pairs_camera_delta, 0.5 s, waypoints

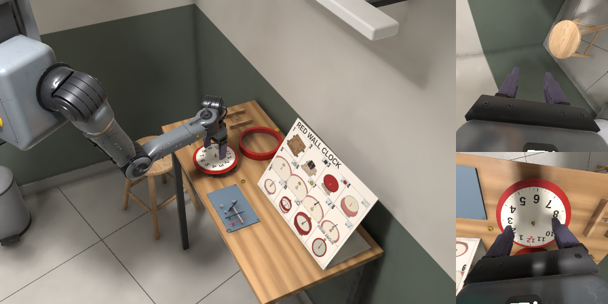R -49 -8 1778, 1 73 69, -66 -51 55, 78. L -566 -192 1913, 43 -5 90, -47 84 27, 50. Base. Camera 1279, 0 -74 -68

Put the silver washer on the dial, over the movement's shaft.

R: position x=+13 y=+41 z=-47 rotation rx=+4.5 ry=-28.9 rz=-39.0 grip=-52 | L: position x=+0 y=+0 z=+0 | base forward=+0 left=+0 turn_left=+0.0
